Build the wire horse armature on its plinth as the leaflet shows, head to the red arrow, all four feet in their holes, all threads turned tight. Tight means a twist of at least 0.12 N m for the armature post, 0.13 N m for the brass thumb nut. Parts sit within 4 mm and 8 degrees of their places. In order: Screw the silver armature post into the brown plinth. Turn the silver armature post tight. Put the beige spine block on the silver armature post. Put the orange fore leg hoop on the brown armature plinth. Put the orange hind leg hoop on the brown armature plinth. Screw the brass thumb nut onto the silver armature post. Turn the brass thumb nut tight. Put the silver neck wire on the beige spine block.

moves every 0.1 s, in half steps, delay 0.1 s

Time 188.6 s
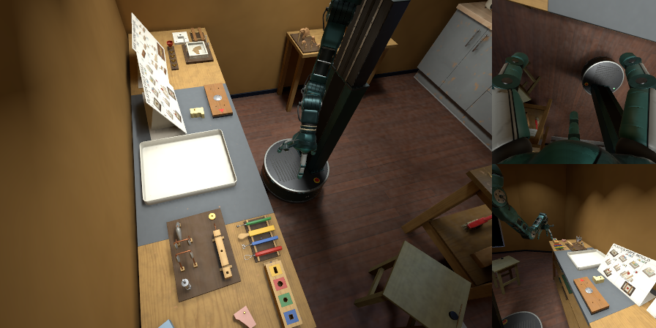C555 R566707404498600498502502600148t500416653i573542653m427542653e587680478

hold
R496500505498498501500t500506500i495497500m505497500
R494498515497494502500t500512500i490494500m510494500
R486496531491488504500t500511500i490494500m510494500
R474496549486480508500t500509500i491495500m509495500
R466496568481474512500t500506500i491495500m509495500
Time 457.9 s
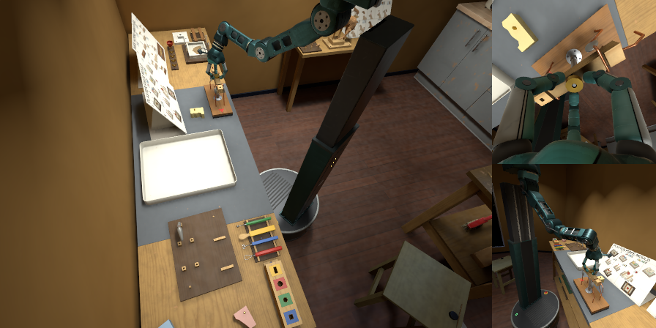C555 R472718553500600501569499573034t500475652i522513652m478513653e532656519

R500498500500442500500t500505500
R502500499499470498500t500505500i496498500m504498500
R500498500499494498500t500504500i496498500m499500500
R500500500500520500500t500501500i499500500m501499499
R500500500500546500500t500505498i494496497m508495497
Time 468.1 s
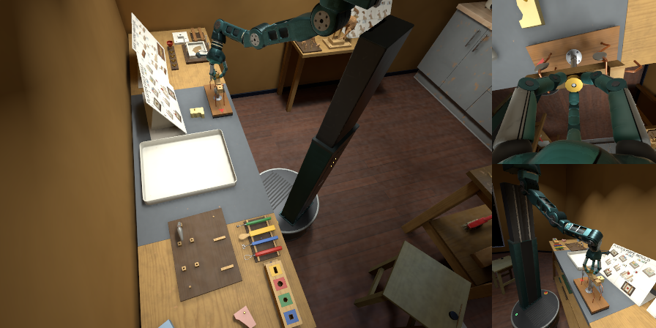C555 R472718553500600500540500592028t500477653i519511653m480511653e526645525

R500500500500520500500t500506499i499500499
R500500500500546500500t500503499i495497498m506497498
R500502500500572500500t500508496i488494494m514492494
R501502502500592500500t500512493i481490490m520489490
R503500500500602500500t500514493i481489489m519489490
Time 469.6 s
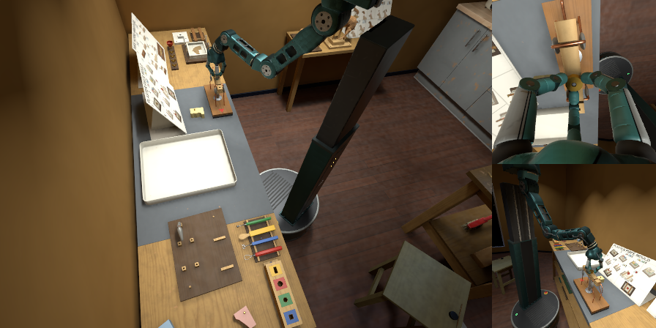C555 R472718553500600500592500462027t500479652i519511653m481511652e539668506

Rt500494500i505503499m495503500
Ri505503499
hold
Ri502501500
hold
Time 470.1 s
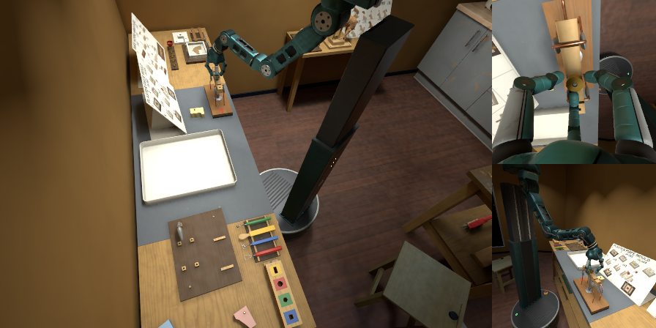C555 R472718553500600500592500462039t500473652i525514652m476514652e539668506

hold
R503500500500486500500t500494500i505503500m495503500
R504498502500470500500t500492500i506503500m494504500
R507498502500448500500
R510498503500430500500
R510502503500432500500
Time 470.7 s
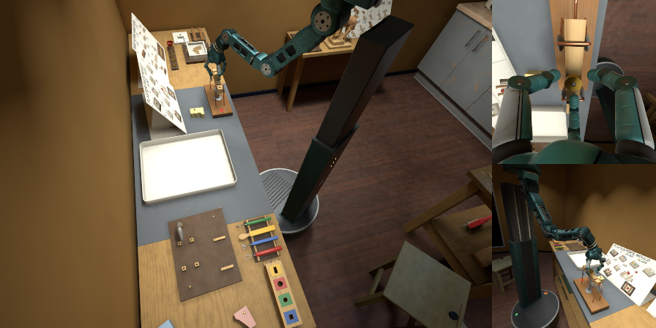C555 R473718553500600500599500484052t500466652i529517652m471517652e540668508

R507508502500444500500
R504516502499468498500
R501522502499488498500
R500524500
R500522500
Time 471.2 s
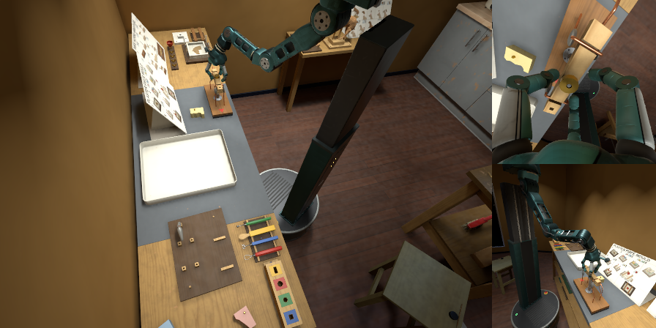C555 R474721554501600500597499525054t500465652i530518652m470518652e539664513

R502516499
R500510500t500503500i498499500m502499500
Rt500508500i493496500m507496500
Rt500512500i490494500m510494500
R500500500t500506499i492495498m508496498
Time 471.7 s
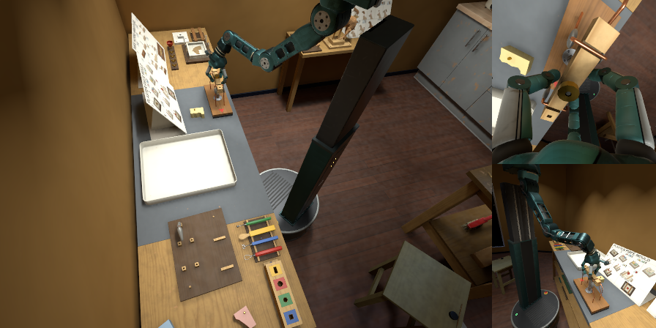C555 R474725554501600500597499525049t500468652i529516652m471516652e539664513

Rt500513494i484490492m516491492
Rt500522489i475486485m525486485
Rt500525488i476486485m525486485
Rt500529487i479488488m521487488
Rt500528487i483489490m517489490
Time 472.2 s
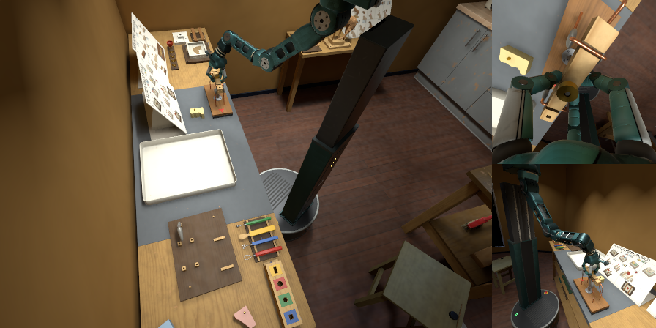C555 R475725554501600500597499525026t500470652i515509648m485509648e539665513

Ri484489491m516489491
Rt500529487i485489490m515489490
Ri485488490m515488490
R497500500500498500500i486488490m515487490
Ri486487490m514487490
R497500500500498500500t500529486i486487490m514486490
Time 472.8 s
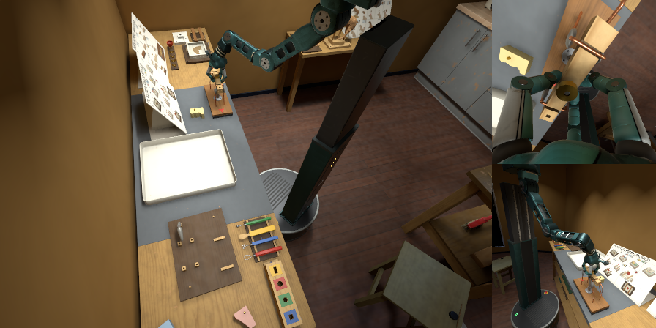C555 R475725554501600500597499526025t500470652i514508649m486508649e539665513

R497500500500496500500i487486490m513486490
R497500500500494500500i487486490m512486490
R496500501500494500500i488485490m512486491
Rt500530486i488485490m511486491
Rt500523490i490491493m509491494
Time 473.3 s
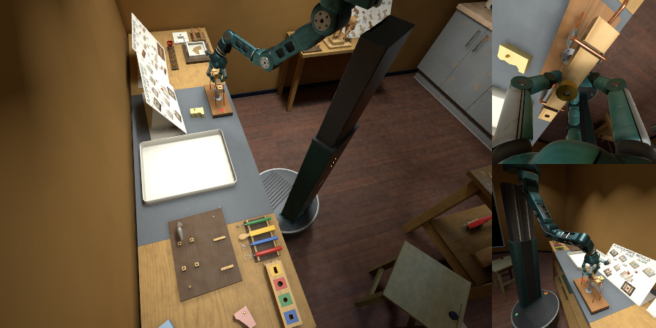C555 R475725554501600500596499529025t500470652i514508648m486508648e538664513

R496500498500498500500t500508497i497496498m503496498
Rt500499500i501500500m499500500
Rt500499500i501501500m499501500
Rt500499500i502501500m498501500
Rt500498500i502501500m498501500
Rt500495500i507504501m492504501
Rt500495500i513507503m487508503
Rt500498500i515509503m484509503
